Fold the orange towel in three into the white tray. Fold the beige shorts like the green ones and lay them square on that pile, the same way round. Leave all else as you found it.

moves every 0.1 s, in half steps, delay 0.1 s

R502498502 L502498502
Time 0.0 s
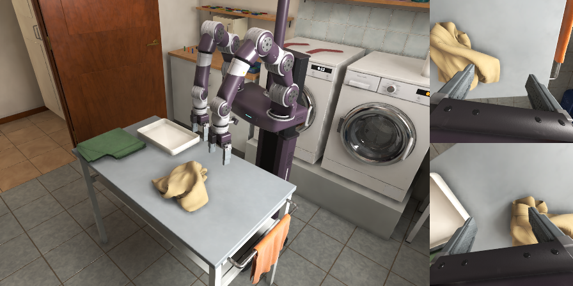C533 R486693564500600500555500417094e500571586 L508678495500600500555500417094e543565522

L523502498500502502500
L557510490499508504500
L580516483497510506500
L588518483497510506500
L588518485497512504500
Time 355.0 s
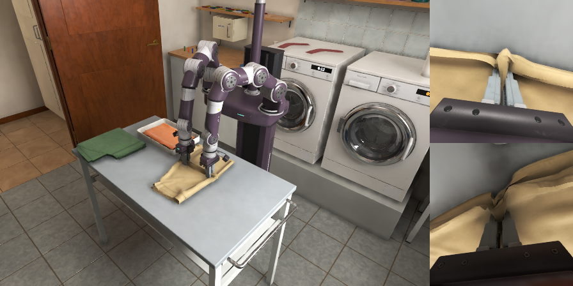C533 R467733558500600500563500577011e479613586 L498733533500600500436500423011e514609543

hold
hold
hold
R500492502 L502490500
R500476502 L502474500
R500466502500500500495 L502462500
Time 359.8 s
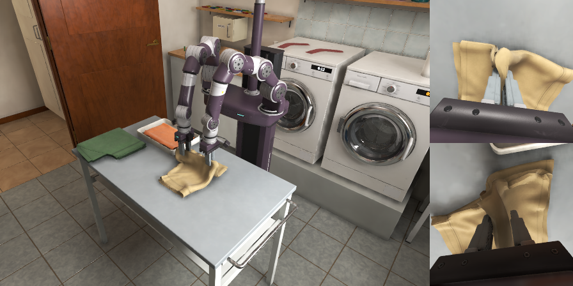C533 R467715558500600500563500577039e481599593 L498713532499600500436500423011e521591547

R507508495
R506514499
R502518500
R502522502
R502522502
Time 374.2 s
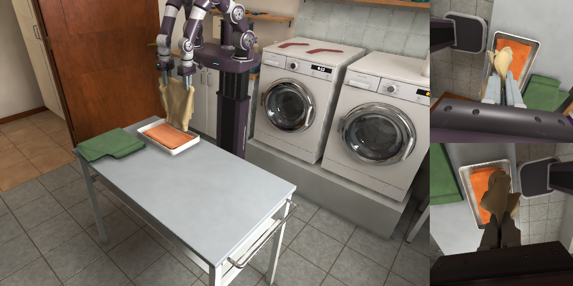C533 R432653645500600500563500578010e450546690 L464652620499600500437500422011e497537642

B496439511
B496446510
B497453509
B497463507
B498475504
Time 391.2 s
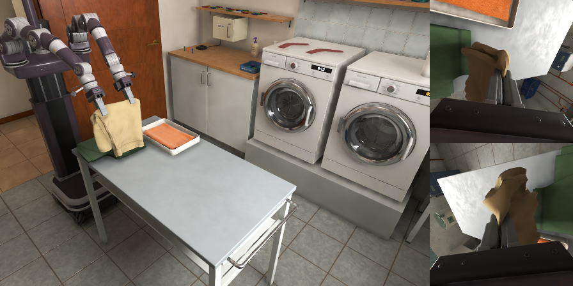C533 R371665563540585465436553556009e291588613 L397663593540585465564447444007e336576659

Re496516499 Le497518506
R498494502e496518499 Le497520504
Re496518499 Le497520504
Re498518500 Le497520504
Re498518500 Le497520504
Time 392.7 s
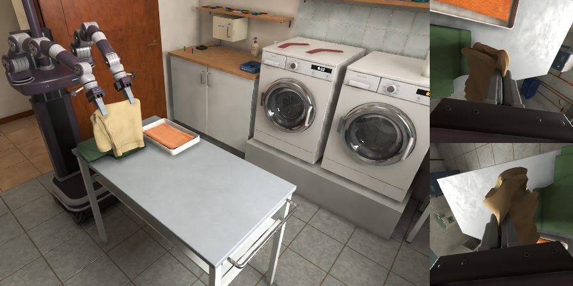C533 R370665563540585465436553556009e287599614 L397663593540585465564447444007e333588664

Re498524500 Le497526504
R498498502e500524498 L500498502e497526504
Re500524498 Le500526502
Re500522498 Le498526502
R498498502e500518498 L498498502e500520500
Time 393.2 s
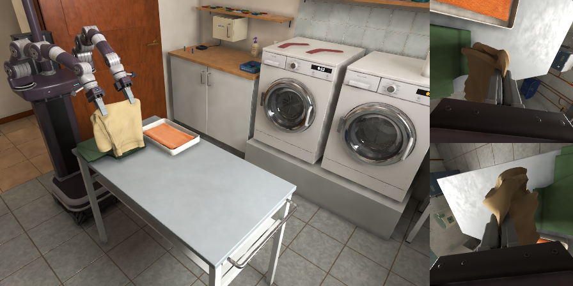C533 R370665563540585465436553556009e287604615 L397663593540585465564447444007e331594665

Re500512498 Le500514498
L498498502
hold
Re503504496 Le502506498
hold
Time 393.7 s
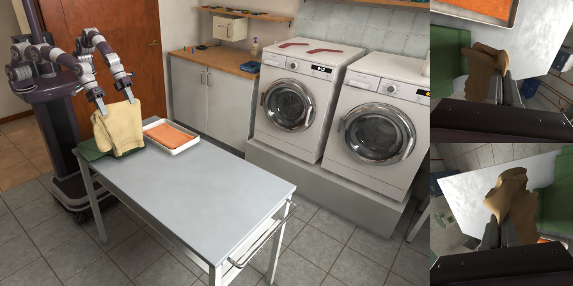C533 R370665563540585465436553556009e287606615 L397663593540585465564447444007e331596666

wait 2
R498500502 L498500502
R498514502 L499510504
R498532502500498498500 L499522506500498500500
R499540504 L499530506
R497540504 L499532506
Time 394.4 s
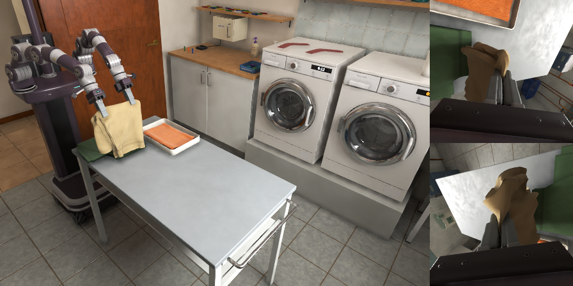C533 R371668563540585465436553556009e287607615 L397665593540585465564447444007e331597665

R495538503 L497530506
R493534503 L495530507
R486532508 L488532510500500500500
R481530513500500500500 L481532515
R477528514 L475532518
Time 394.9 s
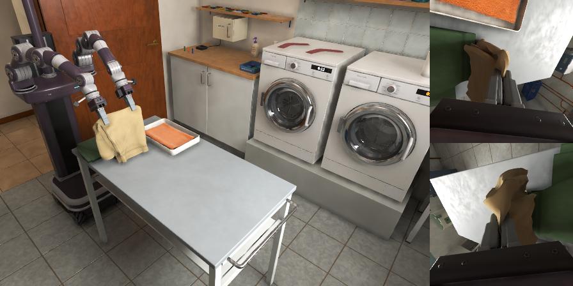C533 R370679564540585466436553555009e287610615 L396675595540585466565448445007e332599665

R475528516502500502500 L473530518502500502500
R473528516 L473530516
R473528514 L475530514
R474526512502500502500 L473530516502500500500
R474524512 L471528517502500502500
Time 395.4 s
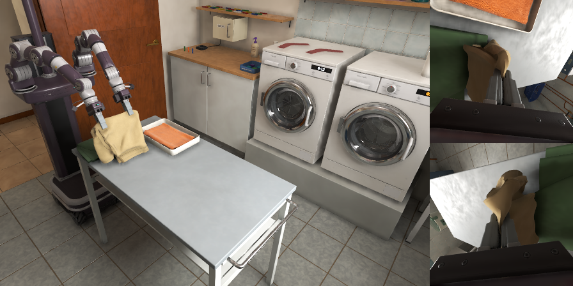C533 R364687567539586466435552556009e285610616 L391683598539586466565449444007e330598665

R473524516502500502500 L470526519502500502500
R472522520 L472524520502500502500
R472520522502500502500 L472524523504500503500
R474518522504500503500 L472520523504500503500
R474518524 L471522525
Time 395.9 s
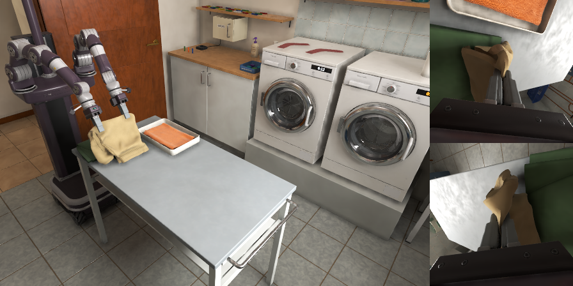C533 R358693571538587468434550557009e282609618 L384690603537587468566451443007e328597665

R472520523502498502500 L472522523502500502500
R472520522502498502500 L472524523502500502500
R474522522502500502500 L474522524502500502500
R474522522502500502500 L471524525504498503500
R476522522502500502500 L474524524
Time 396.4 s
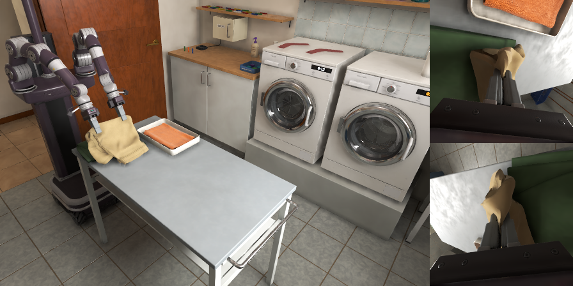C533 R351699577536588469433547557009e280608620 L377697609535588469567453442007e327596667

R476520520504500503500 L474524524502500502500
R474522522 L474524524502500502500
R474522522502500502500 L474524524504500503500
R474524522502500502500 L474526524504500503500
R476524520504500503500 L475526524
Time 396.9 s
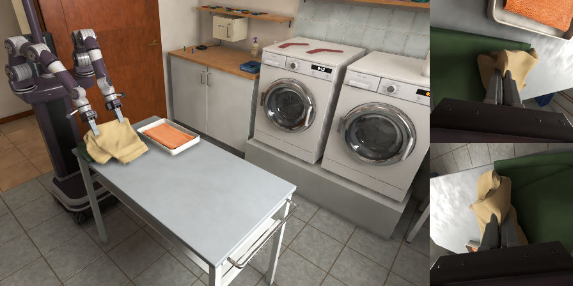C533 R346705582534589471432545558009e278608622 L370703615534590471568456442007e324598668

R476522520504500503500 L475526524502500502500
R476522522 L474526524503500505500
R474522522501500504500 L474526524503500505500
R474524520503500505500 L474526522504500503500
R474524520 L474526524504500503500
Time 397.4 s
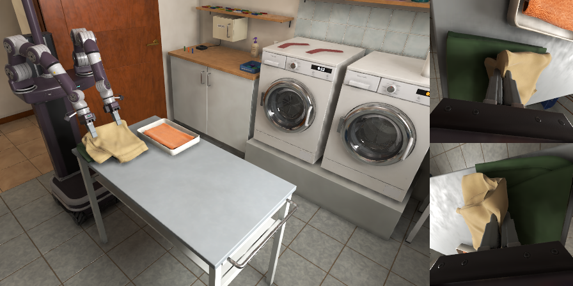C533 R340712588532591473431542559009e277610624 L364711620531591473570459441007e322602670

R474524522504500503500 L474526524504500503500
R474522522503500505500 L474526524504500503500
R474522522503500505500 L474526524503500505500
R474520520504498503500 L476522522503500505500
R481514513 L483514517504500503500
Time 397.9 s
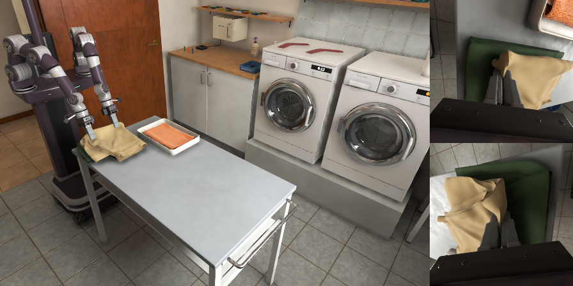C533 R334719593529593475430538561009e276612625 L358718626528593475570462440007e320606672

R491504507502500502500
hold
hold
hold
hold
